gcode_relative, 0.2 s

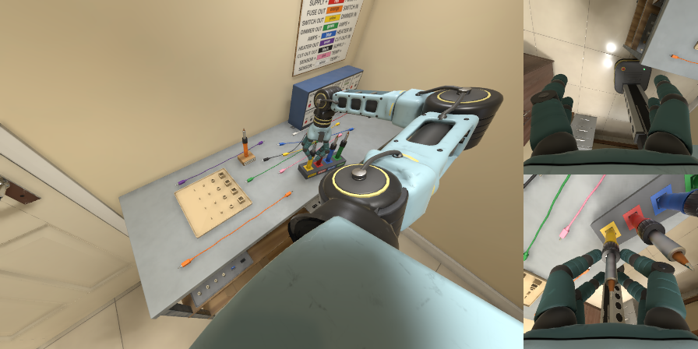R 258 -598 134, -6 9 -99, -85 -52 0, 22, tips 18 -18 131, 19 20 131, -19 14 130, -19 -13 130. L 391 269 328, 0 0 -100, 0 -100 0, 112, tips 19 66 131, 19 -66 131, -19 -66 131, -19 66 131. Base. Head -52 50. Camera 100 -62 619, 40 -51 -76, -78 -62 0

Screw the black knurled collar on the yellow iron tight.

T1 G91 G1 X1.4 Y0.5 Z0.7 A0.0 B0.0 C-3.6 S18.7
T1 M100 (thumb) 0.0 4.9 -1.5
T1 M100 (index) 0.0 -7.2 -2.0
T1 M100 (middle) 0.0 -7.4 -2.4
T1 M100 (ring) 0.0 6.0 -2.1
